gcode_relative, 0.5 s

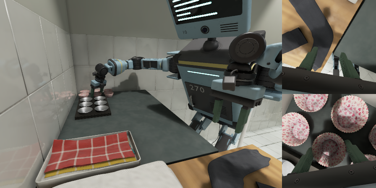R 525 -635 31, 13 -32 -94, -92 -39 0, 76. L 421 237 163, 0 0 -100, -10 -100 0, 55. Base. Camera 836 367 357, -57 -77 -30, -81 59 3

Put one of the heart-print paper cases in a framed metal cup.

T1 G91 G1 X0.0 Y0.0 Z0.0 A0.0 B0.0 C0.0 S70.0
